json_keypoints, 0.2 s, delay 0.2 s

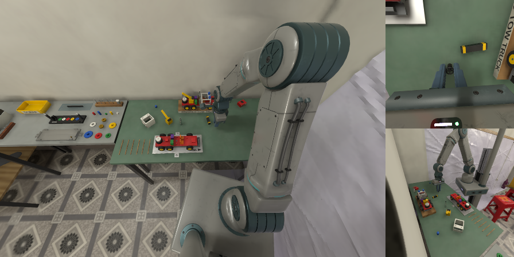R 453 175 51, 0 -1 -100, 92 39 0, 16. Base. Camera -9 186 674, 52 14 -84, 28 -96 1
{"arm": {"points": [452.9, 175.7, 171.3, 436.4, 168.0, 51.3, 469.5, 181.9, 51.2]}, "base": [0.0, 0.0, 0.000]}

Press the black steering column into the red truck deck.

{"arm": {"points": [375.5, 247.7, 210.9, 366.4, 244.0, 90.9, 385.3, 250.9, 90.9]}}
